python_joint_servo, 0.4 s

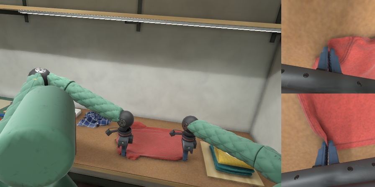R joints 100 42 -102 105 96 -83 -51, 764 -159 14, 0 0 -100, 92 40 0, 4. L joints 114 43 -117 126 99 -72 12, 603 130 15, 0 0 -100, 91 41 0, 4. Torso joints 446. Base. Camera -99 -338 680, 82 46 -35, 51 -86 7
right.servo_j([1.750, 0.737, -1.778, 1.837, 1.668, -1.452, -0.898])
right.gripper.move(0.004)
left.servo_j([1.998, 0.754, -2.033, 2.207, 1.720, -1.263, 0.215])
left.gripper.move(0.004)
torso.move(0.446)
base.move(0.000, 0.000, 0.000)

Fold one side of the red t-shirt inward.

right.servo_j([1.749, 0.737, -1.778, 1.836, 1.668, -1.451, -0.899])
right.gripper.move(0.006)
left.servo_j([2.002, 0.751, -2.037, 2.214, 1.721, -1.261, 0.223])
left.gripper.move(0.001)
